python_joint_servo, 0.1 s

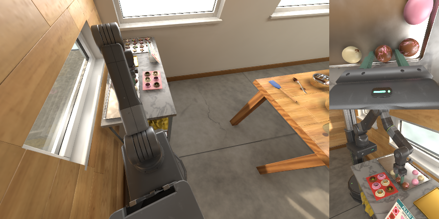R joints 0 64 58 0 58 -77, 706 -70 19, 0 0 -100, 97 -23 0, 61. Torso joints 462. Base. Camera -101 -27 692, 52 -21 -83, -37 -93 0
arm.servo_j([0.008, 1.118, 1.007, -0.001, 1.014, -1.347])
arm.gripper.move(0.061)
torso.move(0.462)
base.move(0.000, 0.000, 0.000)

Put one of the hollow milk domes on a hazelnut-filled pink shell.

arm.gripper.move(0.052)
